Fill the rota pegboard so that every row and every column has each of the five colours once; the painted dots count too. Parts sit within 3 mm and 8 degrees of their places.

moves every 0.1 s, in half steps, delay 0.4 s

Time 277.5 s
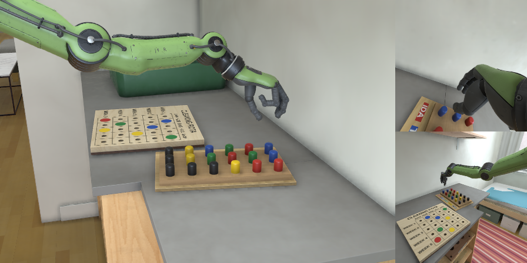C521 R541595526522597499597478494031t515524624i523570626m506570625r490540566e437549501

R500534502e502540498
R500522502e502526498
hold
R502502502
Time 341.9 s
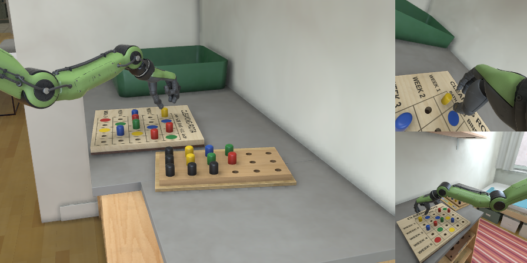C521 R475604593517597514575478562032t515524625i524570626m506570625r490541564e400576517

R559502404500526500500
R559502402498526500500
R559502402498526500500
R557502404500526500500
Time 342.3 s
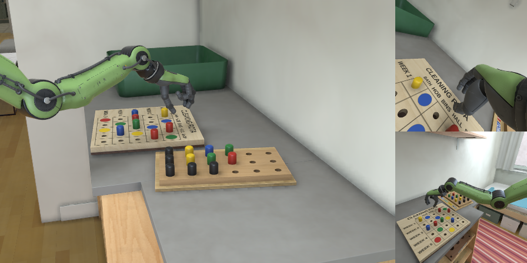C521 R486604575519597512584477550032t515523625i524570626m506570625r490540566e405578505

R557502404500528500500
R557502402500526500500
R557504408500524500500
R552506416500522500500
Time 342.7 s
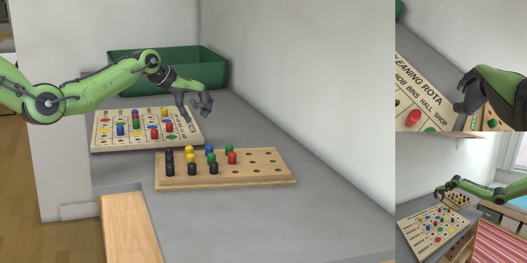C521 R499604552521597507592478531032t515523625i524570626m506570625r490540566e410577495

R543508429500518500500
R532512444500514500500
R521514463
R512516479498504500500
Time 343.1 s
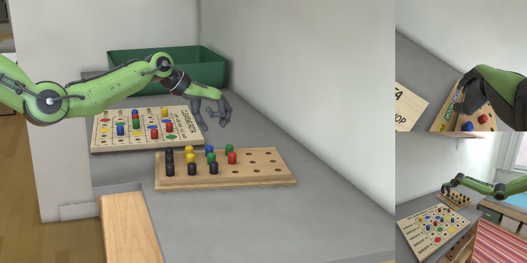C521 R510604535522598504596478516032t515523625i524570626m506570625r490540566e416573487

R505512492
hold
hold
R500502502
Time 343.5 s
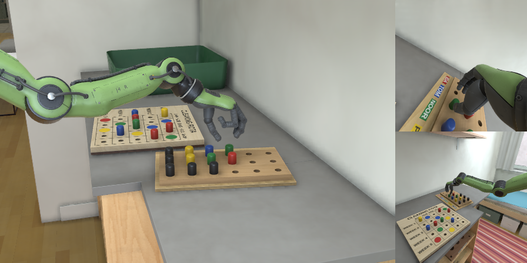C521 R516607525522598502597478507032t515523625i524570626m506570625r490540566e418571484

R500504502
R502516504500498500500
R502530504t500505500i500494500m500496500
R502536504500496500500t500506500i500493500m500495500
R500534502i500493500m500495500
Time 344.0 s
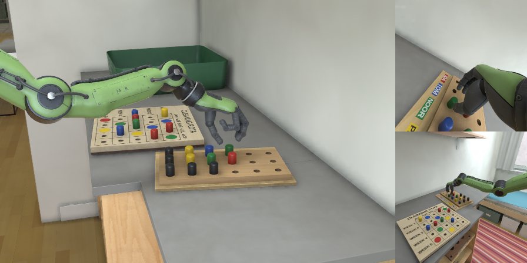C521 R516607524522598501597478507032t515523625i524570626m506570625r490540566e418571484

R500524502t500505500i500495500m500495500
R500514502t500501500i500497500m500499500
R502506504500500498500t501505499i499495499m500497499r500500499
Rt501508498i499494498m500497499r500500497
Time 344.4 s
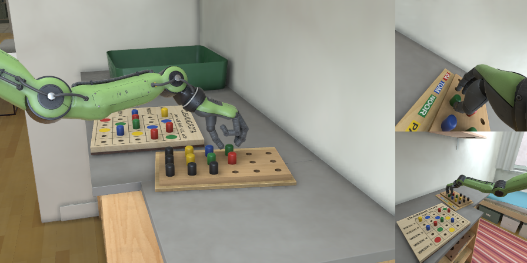C521 R516613524522598502597478510021t515529625i524564626m506565625r490540566e417572485

R500504502t501505498i499497498m500498499
Rt501506499i499496499m500498500r500500497
R500494502t501507498i499495499m500497499r500500497
R502482502500502500500t501508498i499494499
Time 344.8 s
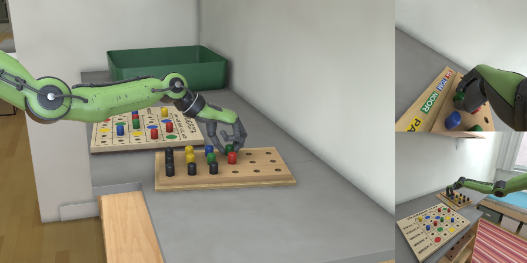C521 R516615524522597502597478510017t515530624i524561626m506563625r490540565e417572485

R500462504500504500500r500500497
R495448508r500501497
R478446530500498500500
R458454557500490500500
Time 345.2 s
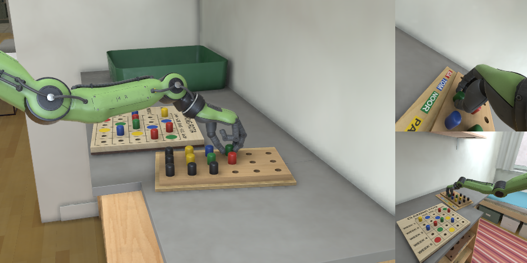C521 R516614524522597502597478510015t515531624i524561626m506562625r490540561e417572485

R440474580500482500500r500501498
R433488589500478500500
R429500595500474500500t501509498m500497499r500501499
R431500595500474500500t501508498r500501499
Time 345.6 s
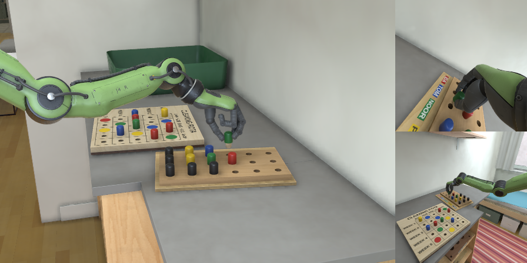C521 R513603528522597502597478509015t515531624i524561626m506562625r490541558e416573485

R429504595500472502500
R429504595500472502500
R427504597500472500500t501507498
R429504597500472500500r500500501
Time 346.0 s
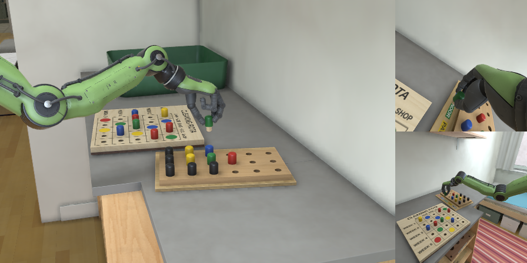C521 R500600546522597506594477525015t515531624i524561626m506562625r490542556e410578491

R429502595500472500500
R429502595500472500500t501508498m500498499
R427504595500472500500
R429504595502472500500
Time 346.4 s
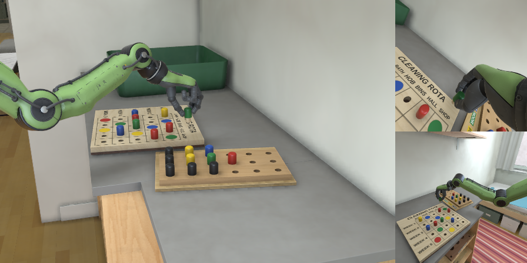C521 R485600565520597510587478543015t515531624i524561626m506562625r490543556e403582501

R431508589502474500500
R438516582500476500500
R449528565500482500500
R462534547500486500500
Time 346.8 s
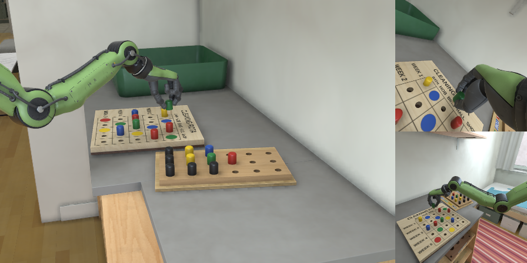C521 R469601586517597514575478562015t514531624i524561626m506562625r490543557e396582512

R478534526
R491526513
R498516504500500500500
hold
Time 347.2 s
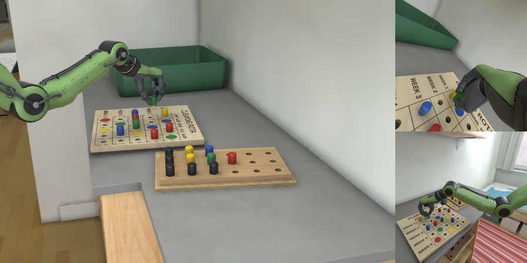C521 R459604599516597516567478571015t514531624i524561626m506562625r490543557e390581519

R498504502500500500500
hold
hold
R500506500
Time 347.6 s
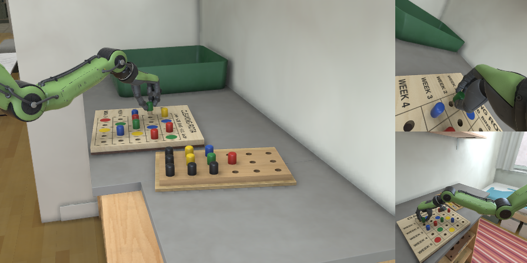C521 R457608601515597517565478573015t514531624i524561626m506562625r490543557e389582520

R500510502
R498512502
R500512502
R500514500
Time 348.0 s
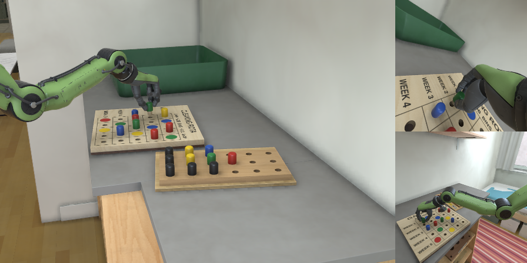C521 R457609602515597517565478573015t514531624i524561626m506562625r490543557e389582520

R500514500500500500500
R500510500
hold
hold
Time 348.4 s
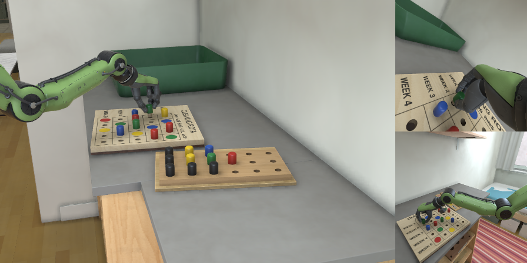C521 R457611602515597517565478573015t514531624i524561626m506562625r490543557e389582520

hold
R500508500
R500514500t501506499i500497499
R500516500t500502500i500499500m500499500
R500512500t500499500i500501500m500501500
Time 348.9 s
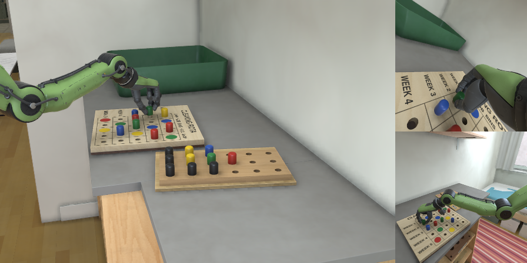C521 R457612602515598517565478573015t514531624i524561626m506562625r490543557e389582519

Rt500498500i500502500m500502500
R500502500t500497500i500503500m500504500
R500490500t500496500i500504500m500505500
R500476498t501495500i499508500m500506500r500498504
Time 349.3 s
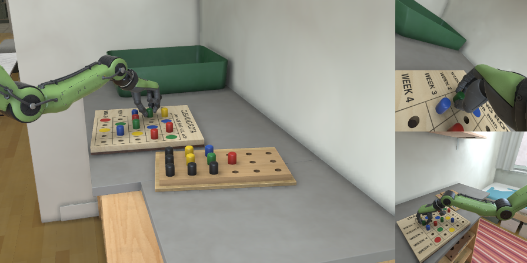C521 R457614602515597517565478573017t514530625i524562626m506563625r490543557e389582519

R503460484500504500500r500499505
R509454463500508500500i500504499r500499505
R517464431500514500500r500499505
R525482404500520500500r500499504
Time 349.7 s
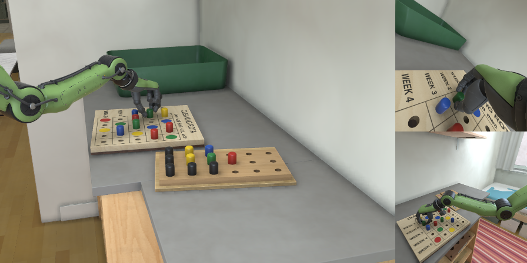C521 R457612602515598517565478573026t514526625i524566626m506568625r490542558e389582519

R528494390500524500500r500499503
R528500388500526500500
R528502388500528500500
R528502390498528500500
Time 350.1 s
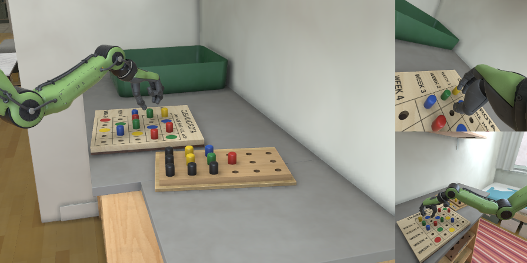C521 R460604589516597515571478566031t515524624i524570625m506570625r490540564e390586511

R530502390498528500500
R530502390498530500500
R528502388500532500500
R528502390500534500500
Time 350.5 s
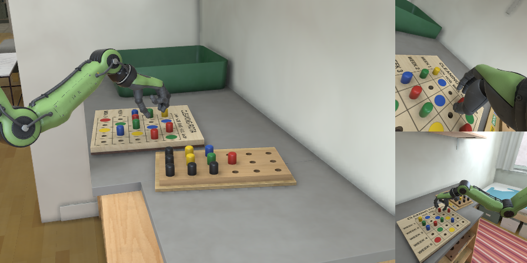C521 R466604565519597512583477551031t515524624i524570625m506570625r490540566e393591494

R528504394500534500500
R525506402498532500500
R522510419498526500500
R517514437498520500500
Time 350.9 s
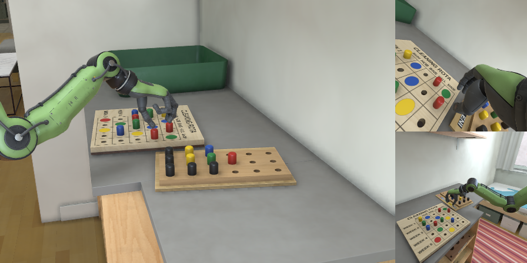C521 R472604542521597508592477532031t515524624i524570625m506570625r490540566e397591476

R511518459500512500500
R506518478500506500500
R501512492
hold
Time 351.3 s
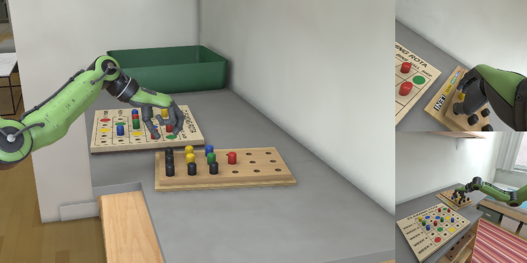C521 R477605524522597503597478514031t515524624i524570625m506570625r490540566e400588462

R500504502
hold
R500506502
R500518502500498500500
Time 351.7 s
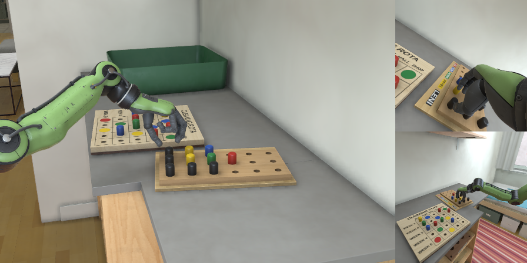C521 R477607521522597502597478511031t515524624i524570625m506570625r490540566e400587459

R500532502500496500500t500505500i500497500m500496500
R500538504500494500500i500490500
R498534504500494500500t500505500m500496500
R498524504t500505500i500496500m500496500
R498516504500498500500t500504500i500498500m500496500
Rt500500499i499500500m500498500
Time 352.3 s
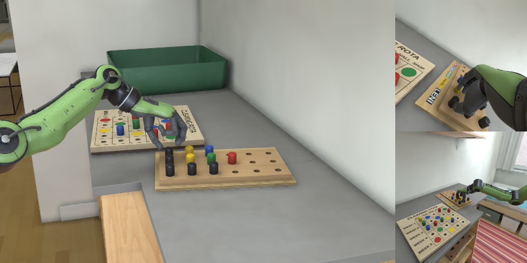C521 R478611521522597503597478513027t515526624i524569625m506568625r490540566e398588459

Rt500503499i499497500
R500506502t501508498i499495499m500498499r500500498
R500504502t501509498r500500497
R500496502500502500500t501507498
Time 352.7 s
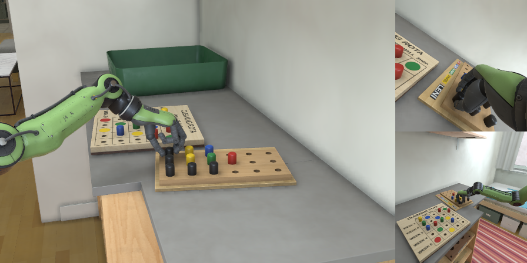C521 R477615521522597503596478515017t515530624i524562625m506563625r490540566e397589458

R500486502500504500500t501506498m500499499r500500497
R500468504500506500500r500500497
R495454508500506500500
R486448527500500500500m500498500r500500497
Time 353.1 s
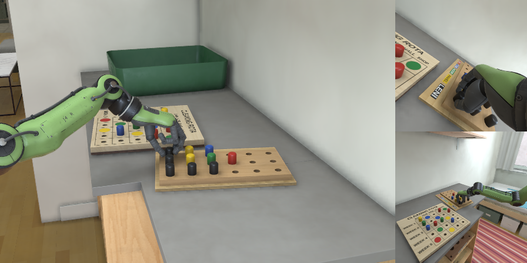C521 R477615521522598503596478515016t515531624i524561626m506563625r490540563e398589458

R472452550500490500500
R459468573500478500500
R450484587500470500500i499495498m500498499r500501498
R445496594500466500500
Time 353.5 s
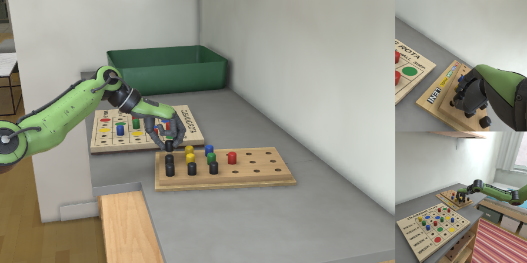C521 R477606523522598503597478512016t515531624i524561626m506563624r490540560e400587461

R443500598500464500500
R443504598500464500500t501507499r500502499
R445504596500466500500
R445504596500468500500
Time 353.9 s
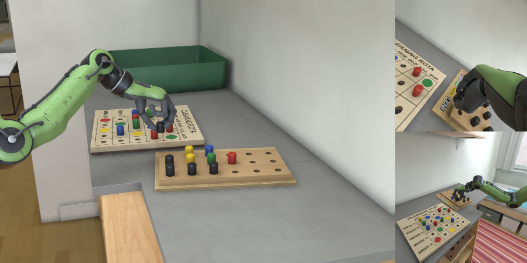C521 R467600539521598507593478530016t515531624i524561625m506562624r490541557e396591472

R445504596500468500500
R445502596502470500500
R445502596502470500500
R445502596500470500500
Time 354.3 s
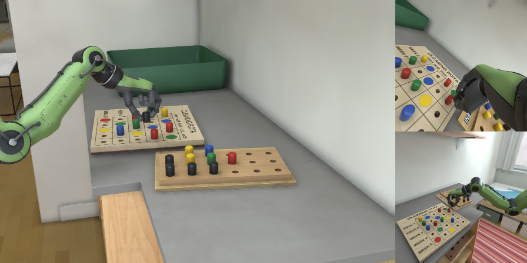C521 R457601556519598511584478550016t515531624i523561625m506562624r490543556e389595488

R445506594500470500500
R448512588500474500500
R454518579502478500500
R463526562502484500500
